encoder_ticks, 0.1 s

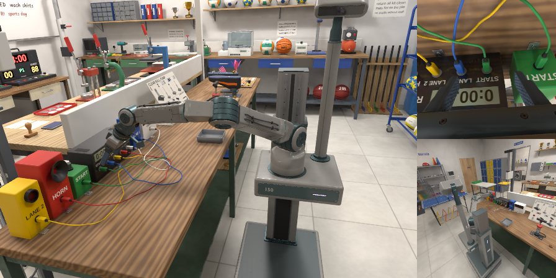R joints 35 61 -67 67 56 48 -5, 320 -702 111, -1 -56 -83, 100 0 -1, 82. Torso joints 418. Base. Camera 1222 -26 618, -89 -25 -39, -26 97 -4
2451,2741,1290,2814,2689,2595,1989,82,418,0,0,2048

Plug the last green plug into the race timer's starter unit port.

2396,2685,1255,2874,2661,2636,1983,110,418,0,0,2048
